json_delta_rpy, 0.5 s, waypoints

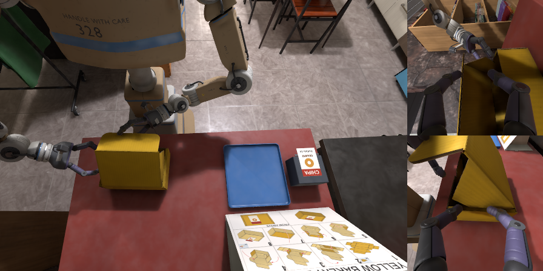R 408 -117 97, 5 80 -60, 100 -6 0, 47, tips 0 -33 146, 0 31 146. L 331 -23 143, 56 -83 1, 1 0 -100, 50, tips 0 33 146, 0 -34 147. Base. Camera 603 218 800, -37 7 -93, 6 100 5

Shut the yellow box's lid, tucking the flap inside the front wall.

{"right": {"position": {"x": -1.1, "y": 0.1, "z": -9.4}, "rotation": {"roll": -0.7, "pitch": -0.1, "yaw": -0.2}, "grip": 0.39, "thumb": {"thumb_x": 0.0, "thumb_y": 0.6, "thumb_z": 0.2}, "index": {"index_x": 0.0, "index_y": 3.1, "index_z": 0.9}}, "left": {"position": {"x": 6.8, "y": 1.6, "z": 13.3}, "rotation": {"roll": -0.3, "pitch": -4.9, "yaw": 0.0}, "grip": 0.02, "thumb": {"thumb_x": 0.0, "thumb_y": -18.3, "thumb_z": -4.0}, "index": {"index_x": 0.0, "index_y": 27.1, "index_z": -7.7}}, "base": {"forward": -0.1, "left": 0.0, "turn_left": 0.0}}
